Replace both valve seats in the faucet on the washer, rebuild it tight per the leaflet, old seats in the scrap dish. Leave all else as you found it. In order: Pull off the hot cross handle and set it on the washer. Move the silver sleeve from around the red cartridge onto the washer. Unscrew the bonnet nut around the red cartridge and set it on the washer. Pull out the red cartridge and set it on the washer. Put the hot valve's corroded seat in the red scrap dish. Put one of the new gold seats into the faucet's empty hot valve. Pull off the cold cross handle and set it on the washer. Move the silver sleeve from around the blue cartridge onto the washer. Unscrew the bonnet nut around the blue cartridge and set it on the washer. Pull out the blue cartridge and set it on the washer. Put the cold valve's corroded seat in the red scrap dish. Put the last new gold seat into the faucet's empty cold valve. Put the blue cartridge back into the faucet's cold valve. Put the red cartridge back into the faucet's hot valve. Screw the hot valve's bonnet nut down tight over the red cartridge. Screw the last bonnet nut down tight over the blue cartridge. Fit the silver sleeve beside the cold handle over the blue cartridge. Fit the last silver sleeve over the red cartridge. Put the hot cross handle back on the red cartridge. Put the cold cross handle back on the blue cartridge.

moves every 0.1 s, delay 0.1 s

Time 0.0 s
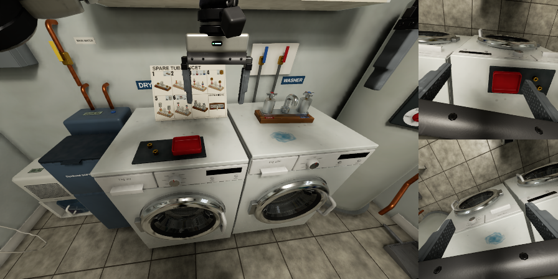C537 R578519305500600500400500502110e607485242 L503534329500600500400500502110e442493292 E501537

hold
R500497500 L500497500
R500491500e500491500 L500491500e500491500
R500483500e500482500 L500483500e500482500
R500477500e500478500 L500477500e501478500
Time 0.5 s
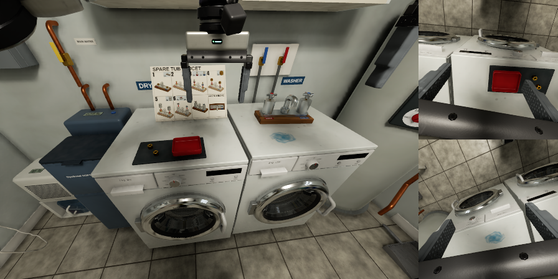C537 R578518305500600500400500502110e607484242 L503534329500600500400500502110e442492291 E501537

R500475500e499478500 L500475500e501478499
R500477500e499479500 L500477500e501479500
R500480500e500480500 L500480500e500480500
R500481500e500480500 L500481500e500480500
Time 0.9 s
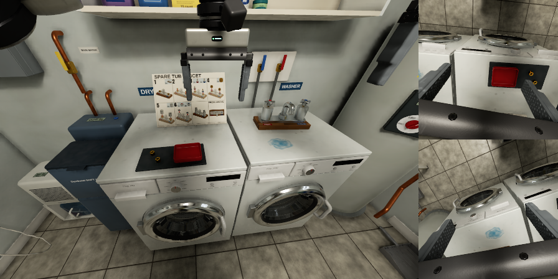C537 R578517305500600500400500502110e607484242 L502533329500600500400500502110e443492291 E501537

R500484500e501481500 L500484500e499481501
R500491500e502487500 L500491500e498487501
hold
hold
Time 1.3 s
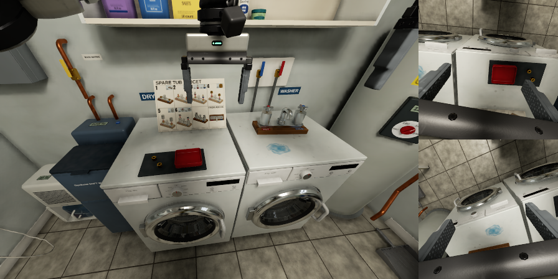C537 R578519305500600500400500502110e607484242 L503534329500600500400500502110e442493292 E501537

hold
hold
hold
B500500497
B500500490
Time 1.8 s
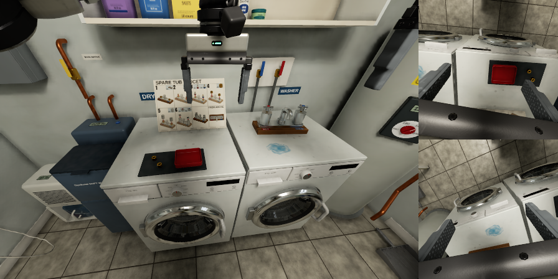C537 R578519305500600500400500502110e607485242 L502534329500600500400500502110e442493292 E501537

B500500481
B500500472
R501500499 L501500500 B500500464
B500500456
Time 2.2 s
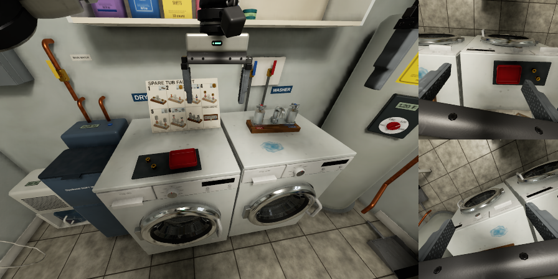C537 R578519305500600500400500502110e608484241 L503534329500600500400500502110e443493292 E501537

L501500499 B500500448
B500500442
B500500436
B500500431
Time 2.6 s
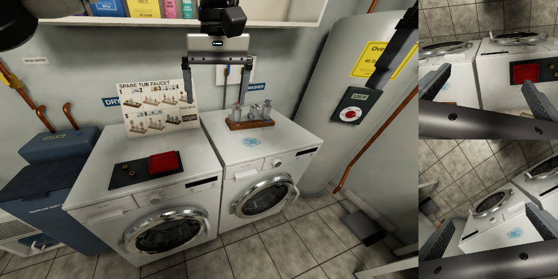C537 R578519304500600500400500502110e608485242 L503534329500600500400500502110e443493292 E501537

L501500500 B500500427
R501500499 B500500424
B500500421
B500500420
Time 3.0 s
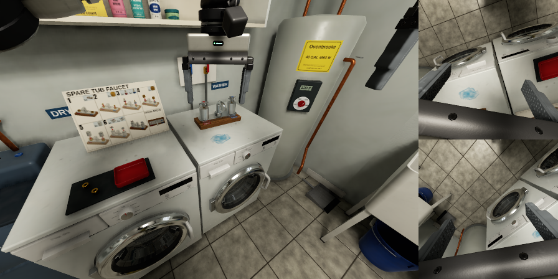C537 R578519304500600500400500502110e608485242 L503534329500600500400500502110e443493292 E501537

B500500420
B500500420
B500500422
B500500425
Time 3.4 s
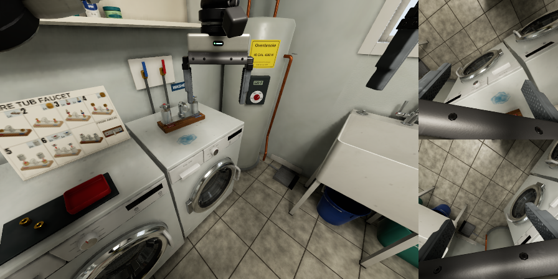C537 R579519304500600500400500502110e608485242 L503534329500600500400500502110e443493292 E501537

B500500429
B500500434
B500500439
B500500445
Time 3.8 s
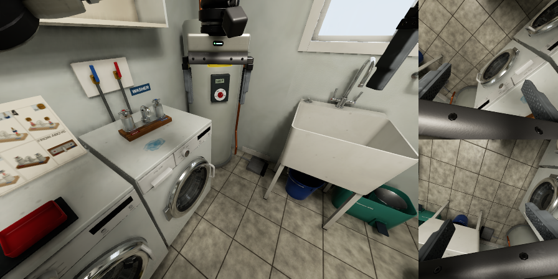C537 R579519304500600500400500502110e608485242 L503534329500600500400500502110e443493292 E501537

R499500500 L499500500 B500500452
B500500460
R499500501 B500500469
B500500477
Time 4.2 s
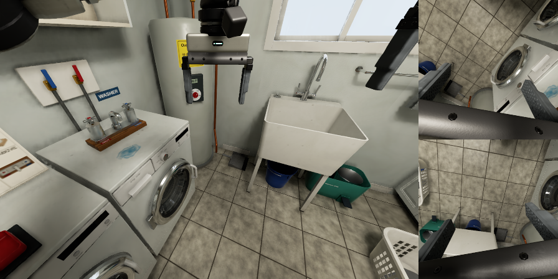C537 R578519304500600500400500502110e608485240 L503534329500600500400500502110e444493292 E501537

B500500486
R499500501 L499500500 B500500494
hold
hold
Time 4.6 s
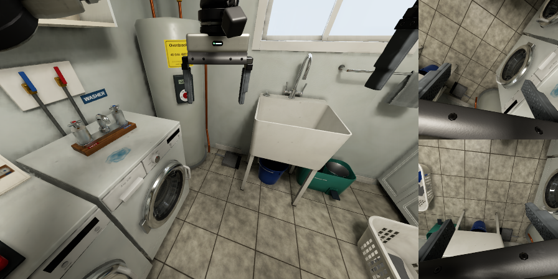C537 R578519305500600500400500502110e607485242 L503534329500600500400500502110e442493292 E501537

hold
hold
B502500500
B508500500
B516500500
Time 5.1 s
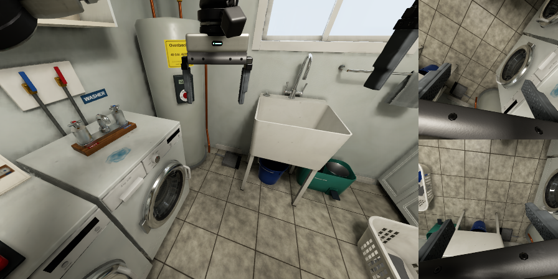C537 R578519305500600500400500502110e607485242 L503534329500600500400500502110e442493292 E501537

B525500500
B534500500
B542500499
B548500499
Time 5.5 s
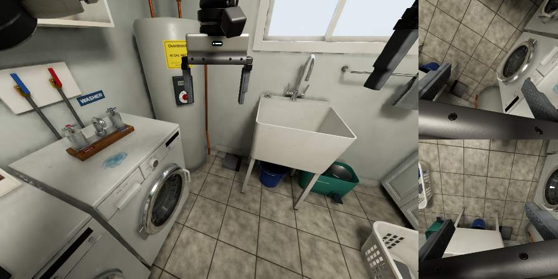C537 R578519305500600500400500502110e607485243 L503534329500600500400500502110e442493292 E501537

B553500500
B558500500
B563500500
B566500500
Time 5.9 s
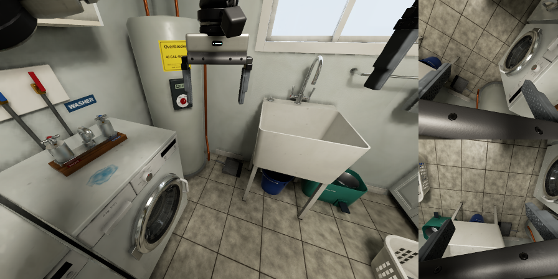C537 R578519305500600500400500502110e607485246 L503534329500600500400500502110e442493295 E501537

B568500500
B569500499
B569500499
B567500500
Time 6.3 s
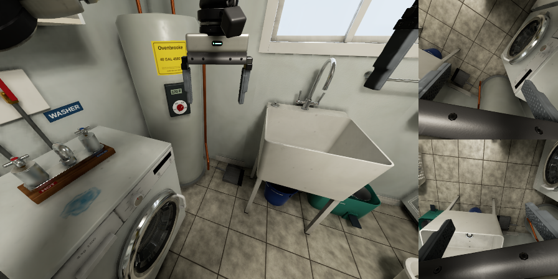C537 R578519305500600500400500502110e608485246 L503534329500600500400500502110e442493296 E501537

B565500500
B562500500
B557500499
B552500499
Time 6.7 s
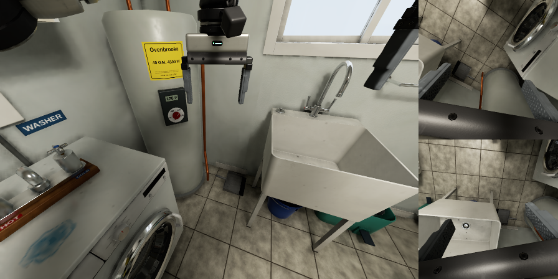C537 R578519305500600500400500502110e607484242 L503534329500600500400500502110e442493291 E501537

B546500500
B539500500
B531500500
B523500500
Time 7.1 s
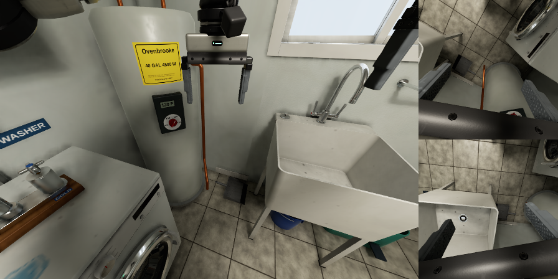C537 R578519305500600500400500502110e607484242 L503535329500600500400500502110e442493291 E501537

B514500500
B506500500
hold
hold
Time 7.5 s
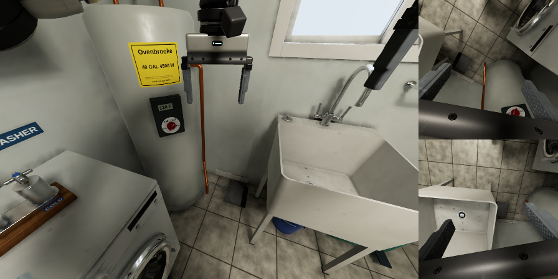C537 R578519305500600500400500502110e607484242 L503535329500600500400500502110e442493291 E501537

hold
hold
hold
B500500506
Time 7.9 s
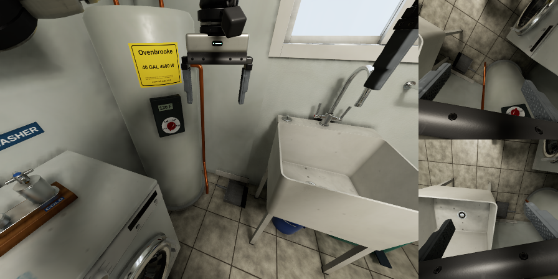C537 R578519305500600500400500502110e607484242 L503534329500600500400500502110e442493292 E501537

B500500519
B500500533
R498500501 B500500546
L499500500 B500500556
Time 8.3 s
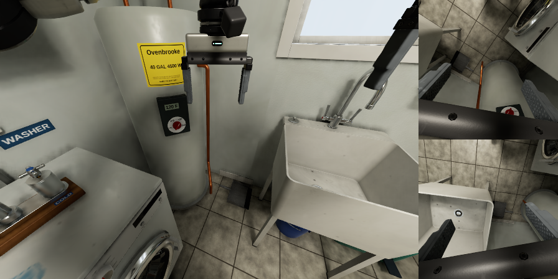C537 R578519305500600500400500502110e607485244 L503534329500600500400500502110e441493291 E501537

L499500500 B500500564
L499500500 B500500569
L499500500 B500500572
B500500572
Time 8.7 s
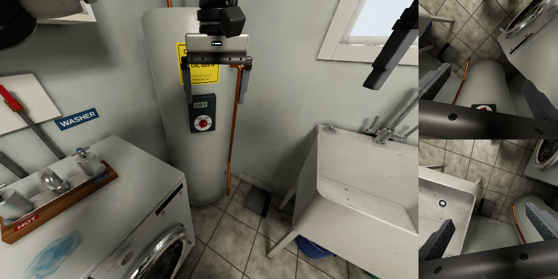C537 R578519305500600500400500502110e607484242 L502534329500600500400500502110e442493292 E501537

B500500569
R500500500 B500500562
B500500553
B500500543
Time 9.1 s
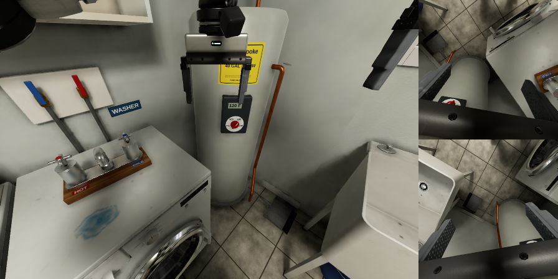C537 R578519305500600500400500502110e607484242 L502534329500600500400500502110e442493292 E501537

L501500500 B500500530
B500500516
R502500499 L502500500
hold
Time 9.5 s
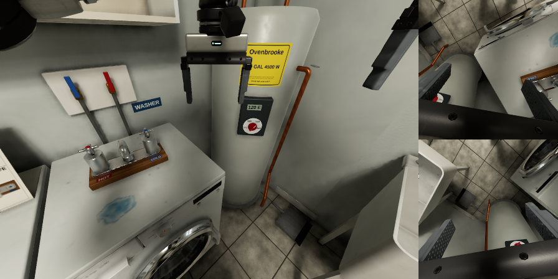C537 R578519305500600500400500502110e607484242 L502534329500600500400500502110e442493292 E501537

hold
hold
hold
E508500
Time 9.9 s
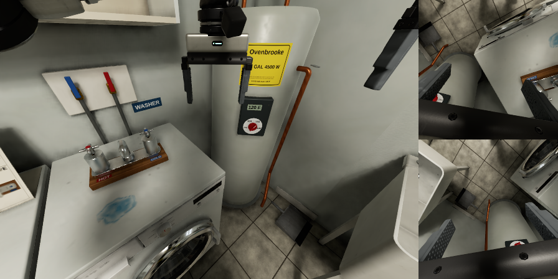C537 R578519305500600500400500502110e607485242 L503534329500600500400500502110e442493292 E501537

E530501
E562501
E595502
E620502
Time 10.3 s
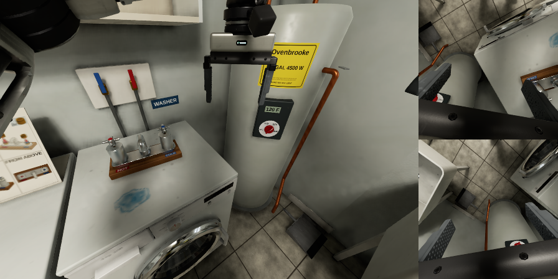C538 R590519291500600500402500518110e608484225 L519534328500600500402500518110e453493300 E510537

E632502
E629502
E611502
E580501
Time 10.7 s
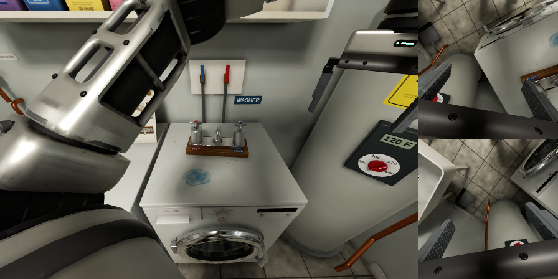C538 R610519234500600500426500567110e591484167 L569534302500600500426500567110e499492313 E542538

hold
hold
hold
hold
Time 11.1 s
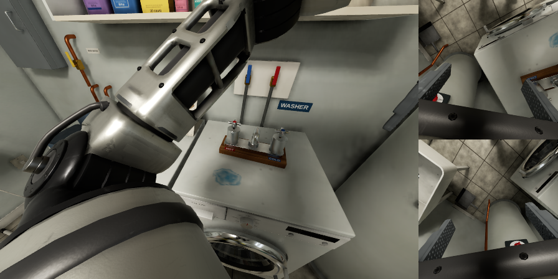C538 R609519211500600500441500581110e576484150 L583534286500600500441500581110e517492311 E554538

hold
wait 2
L496503507500494500500
L492506515500487500500
L485510527500485500500
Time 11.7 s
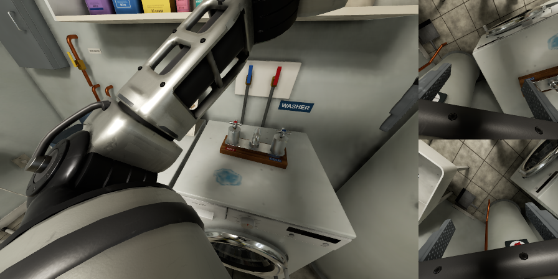C538 R609519210500600500442500581110e576484149 L582535288500600500437500577110e516492312 E555538

L480513536500485500500
L477516541500485500500
L477517543500485501500e471505526
L477517543500485501500e471506523
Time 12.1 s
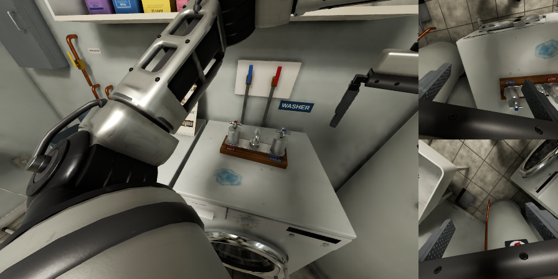C538 R609519210500600500442500581110e576484149 L573541303500600500420500561110e507494323 E555538

L476516543500485500500e470508522
L476516543500485500500e471510521
L477516543500485500460e472510518
L477517543500486500460e473511516
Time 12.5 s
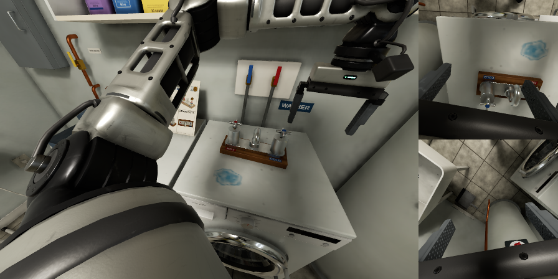C538 R609519210500600500442500581110e576484149 L563549322500600500409500541110e493498333 E555538

L477517543500486500460e474512514
L476517543500485501479e476512512
L476517543500485501500e477512510
L477517543501485500500
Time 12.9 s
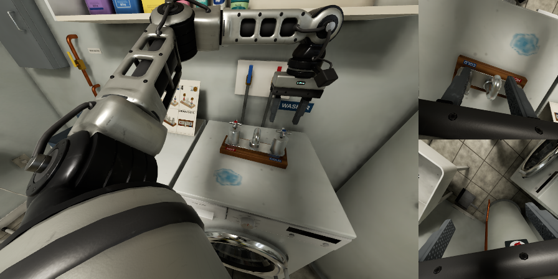C538 R609519210500600500442500581110e576484149 L553556342500600499402500519054e482503340 E555538

L477517542501485500500
L477517543500485500500
L477518543500485500500
L477518543500485500500
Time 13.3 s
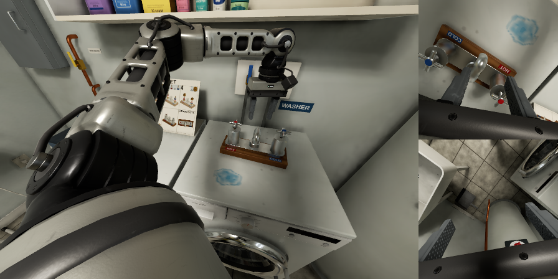C538 R609519210500600500442500581110e576484149 L542564361500600499400500496054e473509343 E555538

L477518542501485500500e490509503
L477518541501486500500
L479517538500486500500e497515505
L484515529500485500500e500514505
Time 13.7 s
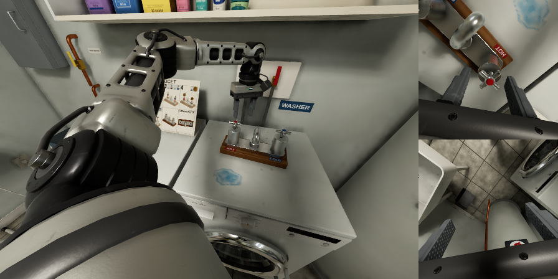C538 R609518210500600500442500581110e576484149 L533571377500600500403500476054e468514345 E555538

L490511518501486500500
L496505508501492500500
hold
hold
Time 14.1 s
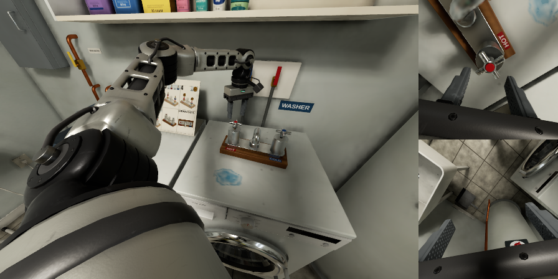C538 R609519210500600500442500581110e576484149 L528576386500600500409500458054e468518346 E555538

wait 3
L501499500
hold
hold
L500500500500499500500
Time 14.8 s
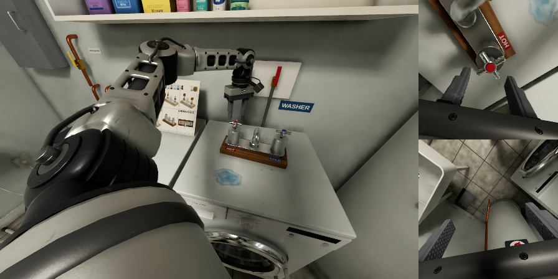C538 R609519210500600500442500581110e576484149 L528575386500600500409500459054e468518346 E555538

hold
L500508498
L500522495
L500527495
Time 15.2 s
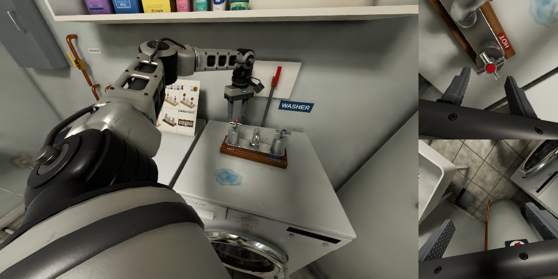C538 R609519210500600500442500581110e576484149 L528576386500600500409500458054e468518346 E555538

L500522498
L500515500
L500509500
L500505500
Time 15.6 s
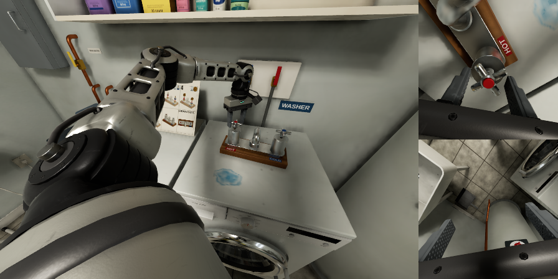C538 R609519210500600500442500581110e576484149 L528586384500600500409500458054e467522347 E555538

hold
hold
L500500500500499500460
L500500500500499500460
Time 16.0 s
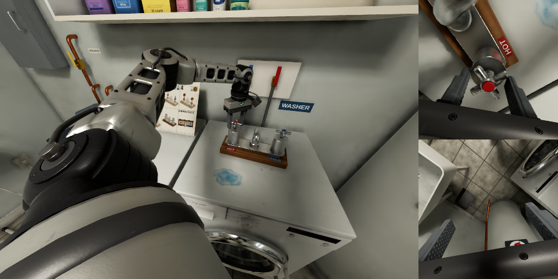C538 R609519210500600500442500581110e576484149 L528588384500600500409500458054e467522347 E555538

L500500500500500500460
hold
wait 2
L500495500
L500489500
